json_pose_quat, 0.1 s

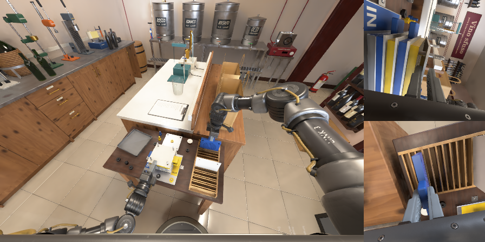R 595 -191 981, 0 0 -100, -96 26 0, 13. L 444 156 940, 96 -26 -9, 8 -3 100, 11. Base. Head 0 46. Camera 131 0 1617, 70 0 -72, 0 -100 0
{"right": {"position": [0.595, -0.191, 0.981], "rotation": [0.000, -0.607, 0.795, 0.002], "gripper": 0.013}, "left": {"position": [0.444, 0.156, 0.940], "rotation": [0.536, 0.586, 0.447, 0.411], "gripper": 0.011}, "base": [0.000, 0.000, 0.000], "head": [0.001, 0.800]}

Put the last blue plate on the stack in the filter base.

{"right": {"position": [0.597, -0.188, 1.008], "rotation": [0.001, -0.607, 0.795, 0.001], "gripper": 0.000}, "left": {"position": [0.430, 0.159, 0.942]}, "head": [0.000, 0.800]}
